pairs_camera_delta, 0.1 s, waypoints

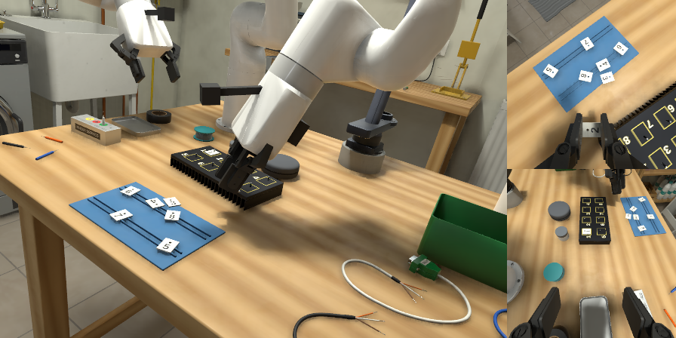R -208 -206 793, 33 94 -8, -67 18 -72, 80. L -30 3 551, -55 80 23, -26 -43 86, 24. Camera 304, 15 -90 -40

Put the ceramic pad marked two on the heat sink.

R: position x=+0 y=+0 z=+0 rotation rx=-0.2 ry=-0.4 rz=-0.1 | L: position x=-2 y=-8 z=+11 rotation rx=+1.2 ry=-9.4 rz=-4.5 grip=-6
